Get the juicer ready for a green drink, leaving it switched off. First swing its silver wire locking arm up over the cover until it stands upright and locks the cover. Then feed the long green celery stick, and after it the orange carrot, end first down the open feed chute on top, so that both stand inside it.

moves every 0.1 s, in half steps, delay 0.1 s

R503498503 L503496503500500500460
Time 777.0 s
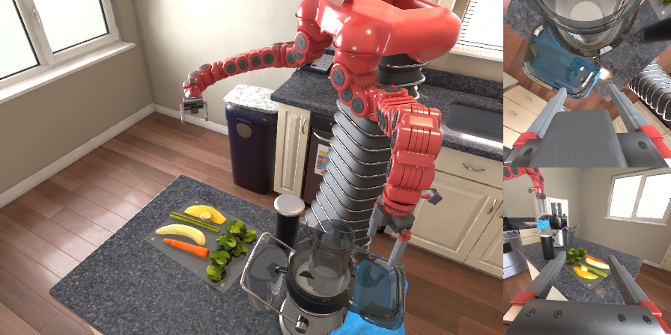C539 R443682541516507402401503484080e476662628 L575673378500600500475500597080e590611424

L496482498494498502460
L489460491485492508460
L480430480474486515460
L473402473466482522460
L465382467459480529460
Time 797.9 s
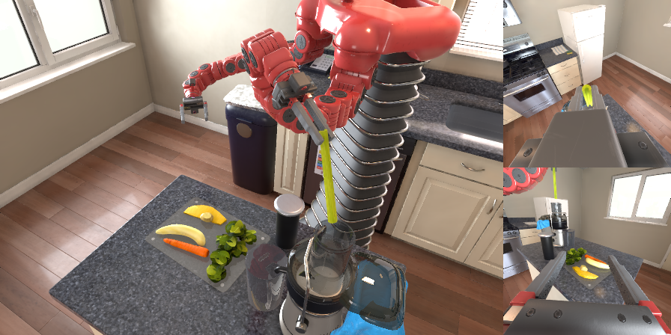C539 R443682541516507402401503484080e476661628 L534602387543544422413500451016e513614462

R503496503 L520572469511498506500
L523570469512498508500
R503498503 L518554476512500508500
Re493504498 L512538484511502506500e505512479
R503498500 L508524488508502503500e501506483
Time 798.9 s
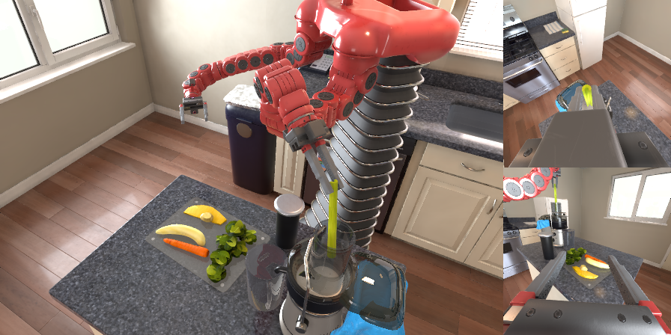C539 R443682541516507402401503484080e476661628 L540625376539560431413500451016e519623450

L520564469518500511500
Re496502496 L519562473519500512500e532488488
R501498501 L517560477518500511500e523476498
Re499506496 L515560481518500511500e522466504
Re500508497 L514552485515502511500e518470502
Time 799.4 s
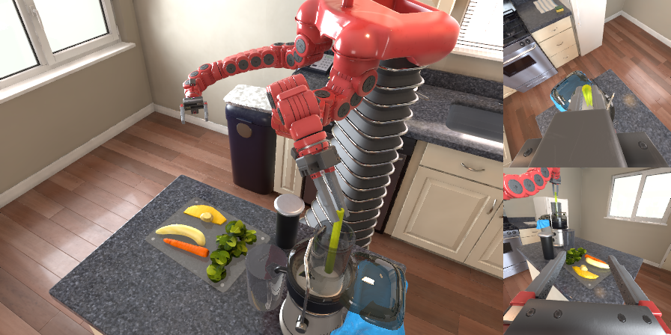C539 R443682541516507402401503484080e475661628 L544639369535572440413501450016e525621446

Re502512496 L512552487514502509500e516478497
R504498502 L508532491509502508500
L503514497
hold
hold
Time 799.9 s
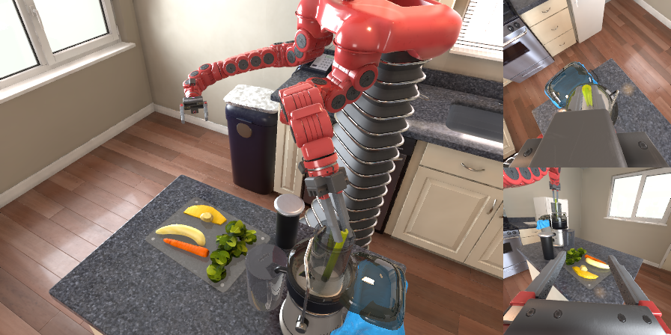C539 R443682541516507402401503484080e476662628 L546649366529580447413500451016e529617446

hold
hold
hold
L507496502
hold
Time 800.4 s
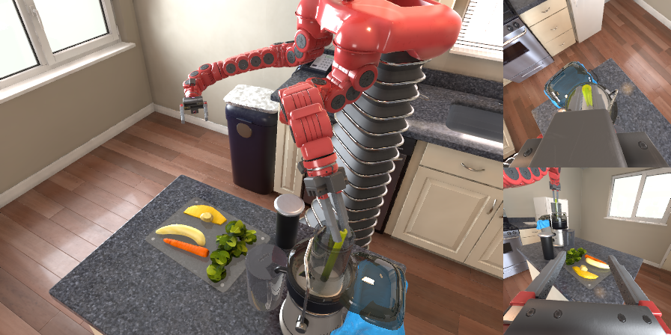C539 R443682541516507402401503484080e476662628 L546649366529580447413500451016e529616446

hold
hold
L503498503500500500530
hold
hold
hold
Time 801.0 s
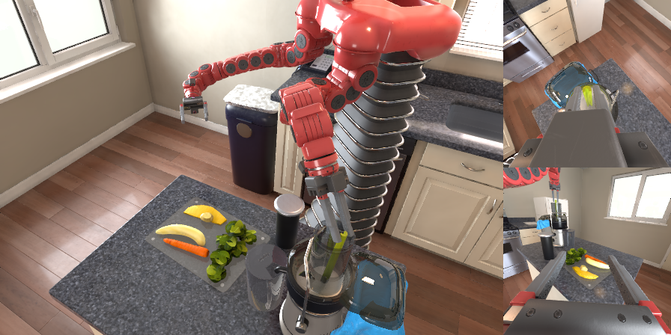C539 R443682541516507402401503484080e476662628 L546648366529580447413500451037e529617446

hold
hold
L500490506
L493470517
L483454526499500501500
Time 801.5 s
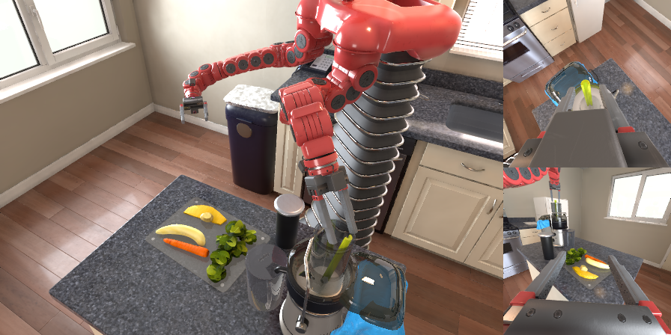C539 R443682541516507402401503484080e476662628 L546647367529580447413500451046e529616446

R503498503 L466450531495500507500
Re496504498 L443462524491500516500e474484528
Re496504498 L414488509481498533500e480506534
Re497504497 L390512499477498547500e488528538
Re496504498 L375530499478498554500e492540539
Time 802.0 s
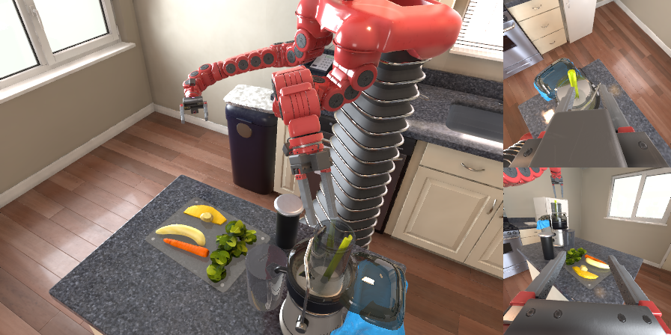C539 R443682542516507402401503484080e476662628 L529641371515578439415478452046e525615453

L371538505487498557500e500548530
L372542515497498559500e512556513
L378550525505500560500e518558502
L383558537516500558500e523556493
R503498500 L391564552525500555500e523550493
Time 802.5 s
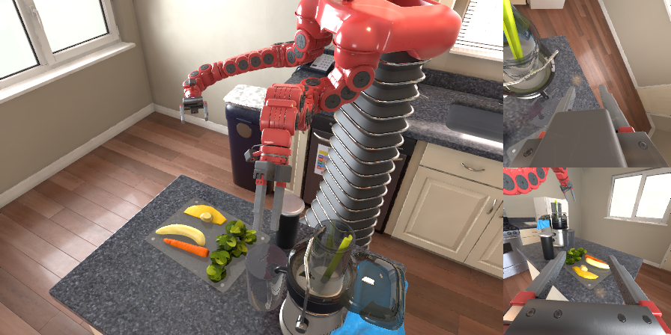C539 R443682541516507402401503484080e476662628 L502651374484575436433444451046e526625457

L399570564534500550500e522548489
L409576573541500543500e522546486
L420580579546500537500e521548479
L434586583549500528500e520552474
L444592587551500521500e519558470
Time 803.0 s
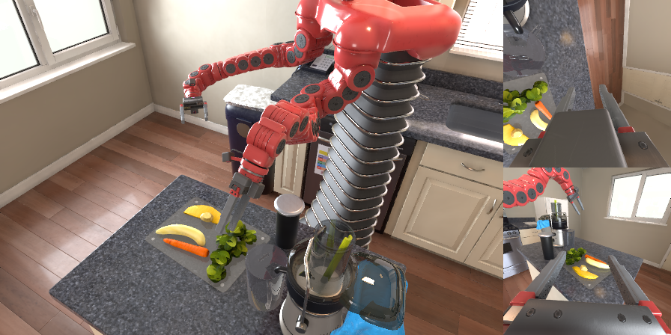C539 R443682541516507402401503484080e476662628 L478670391455581462456443430046e533639453

L452596588552500516500e515562468
L463600584549500510500e504558478
L468604582547500504500e489552494
L473608581543500500500e477548504
R503498503 L477608577539500495500e474548507
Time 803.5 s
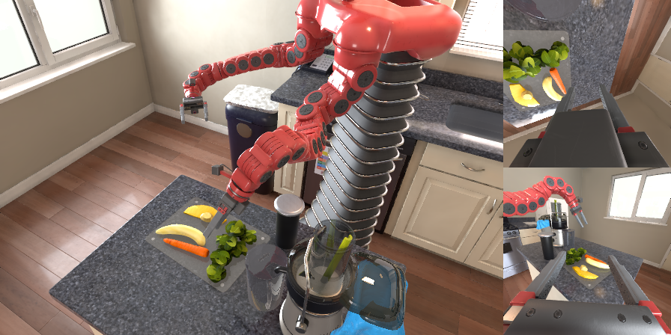C539 R443682541516507402401503484080e476662628 L468692409450586491460468414046e534650450

L480608571533500495500e472546514
L484608563529498493500e469542519
L488608559525498492500
L490598555522498491500
L493580544517498493500
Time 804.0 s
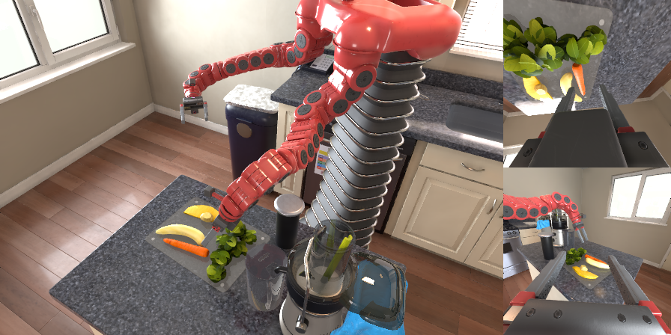C539 R443682542516507402401503484080e476662628 L463719424454588513460493409046e528660453

R503496500 L496552528512498495500
L499526514
hold
hold
L503496503
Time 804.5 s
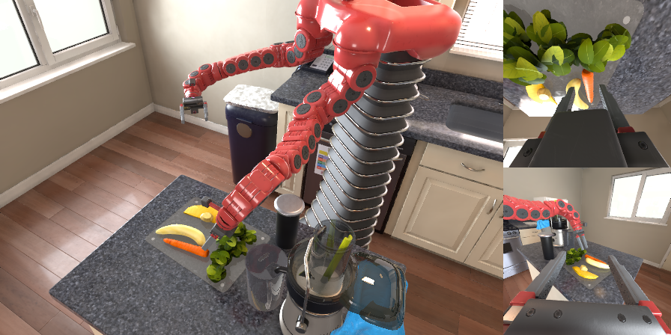C539 R443682541516507402401503484080e476662628 L462729429457588519461500408046e524665454

hold
hold
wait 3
L500498500
hold
hold
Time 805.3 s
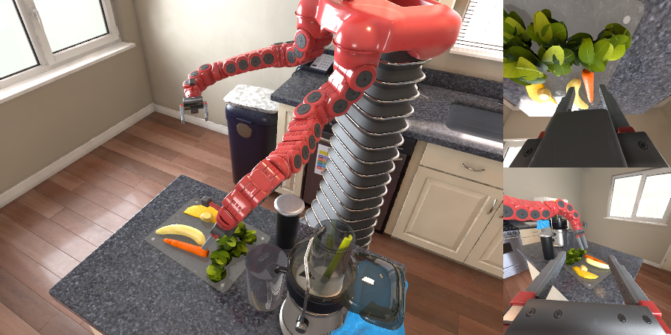C539 R443682541516507402401503484080e476662628 L462728429457588519461500408046e524665455

hold
L496518504e489514502
L488538505500498500500e481522503
L486550505
L484548503
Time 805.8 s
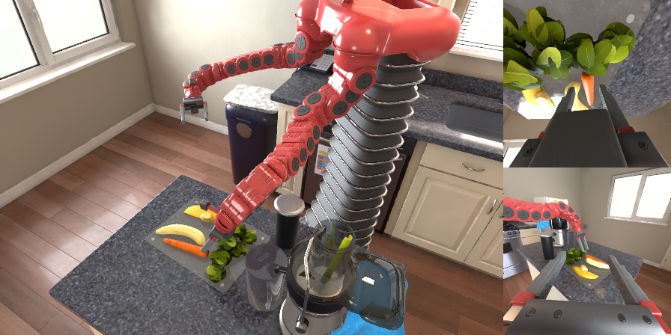C539 R443682541516507402401503484080e476662628 L460733430457588519461501408046e522667455

L488546505499498501500
L493540504
L496536504
L496532504
L497518505
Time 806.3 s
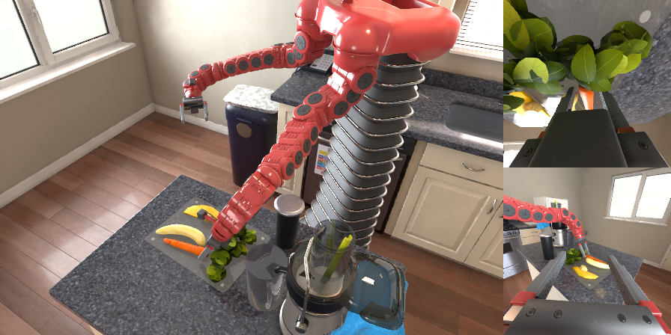C539 R443682541516507402401503484080e476662628 L457745431457588518462500407046e518671455

hold
L503498500
hold
hold
L501498501500500500492
hold
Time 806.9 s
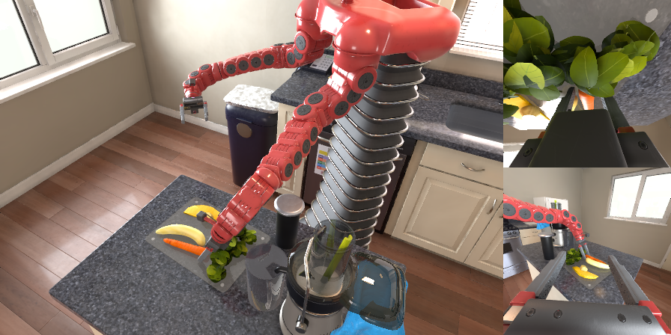C539 R443682541516507402401503484080e476662628 L457746430456588518462500407046e518671455

hold
L503496503
hold
hold
L504498502500500500492
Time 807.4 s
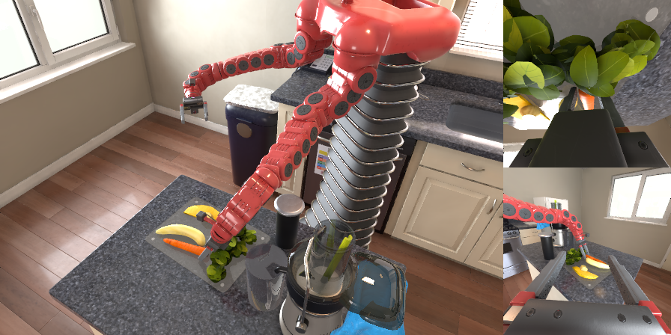C539 R443682541516507402401503484080e476662628 L457746431456588518462500407038e518671455

hold
L503498500500500500492
hold
hold
hold
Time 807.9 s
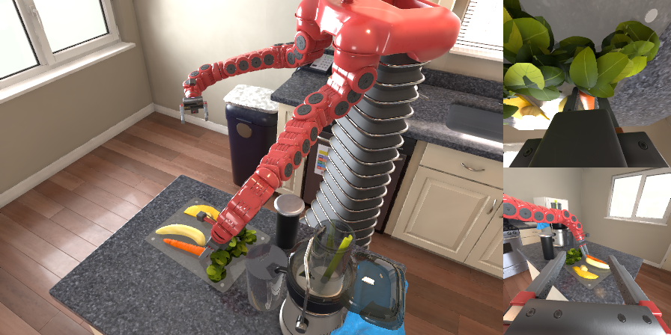C539 R443682541516507402401503484080e476662628 L457746430457588518462500407028e518671455

L503484503500500500492
L503458503
L504432499e507476505
L510412496e509468498
L514412495
L516422494
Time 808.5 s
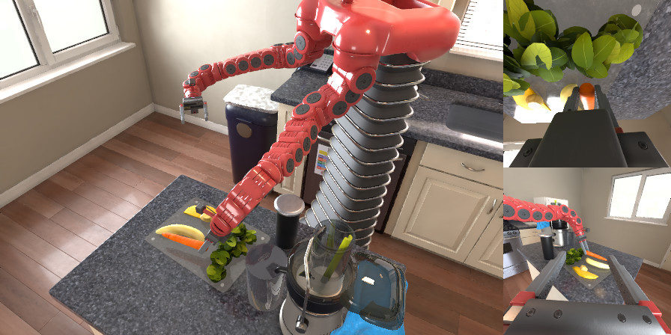C539 R443682541516507402401503484080e476662628 L458733430457589517462499407028e520666456

L512448495
L507474499
hold
hold
hold
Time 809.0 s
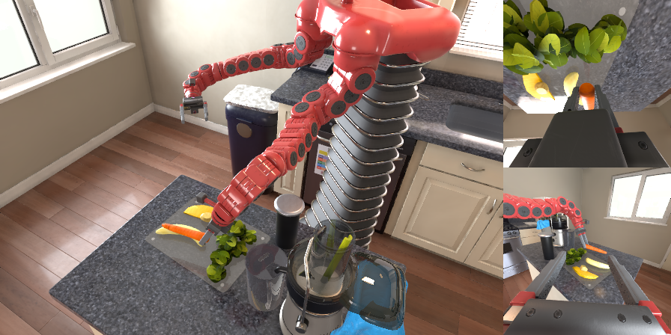C539 R443682541516507402401503484080e476662628 L459725429457588518462500407028e521662455

hold
Le505512493
Le512520489
Le515524487
Le511522485
Le509520486
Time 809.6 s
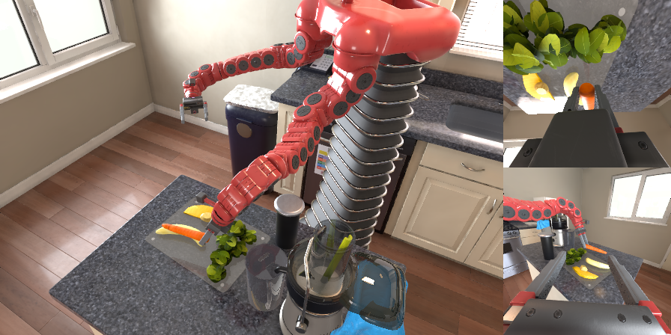C539 R443682541516507402401503484080e476662628 L459725429457589517462500407028e523665453

Le508518488
Le506520486
hold
hold
Le502510496
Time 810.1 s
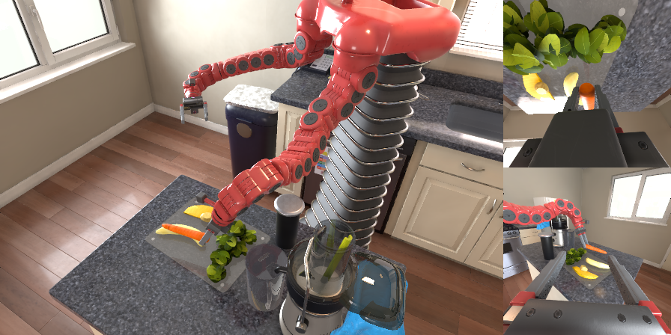C539 R443682541516507402401503484080e476662628 L459725429457589518462500407028e525670450

hold
hold
hold
Le496504496
hold
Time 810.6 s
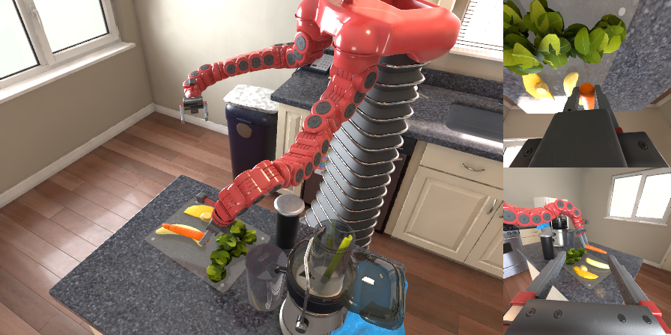C539 R443682541516507402401503484080e476662628 L459725429457588518462500407028e526671450

hold
hold
hold
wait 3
Le496498498
Le499494501
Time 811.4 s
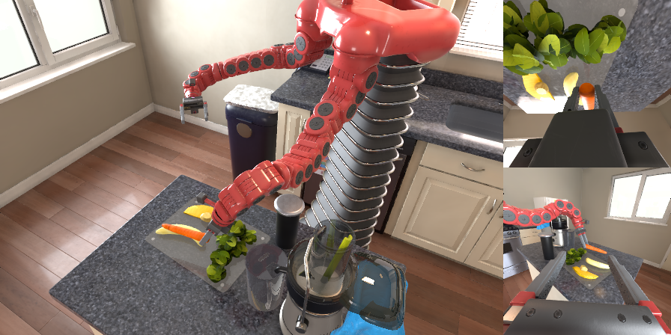C539 R443682541516507402401503484080e476663628 L459725429457588518462500407028e525672449

Le503476497
L503494500
R503498503 L503488500500500503500e515466492
Le516466491
L504496502e516468485
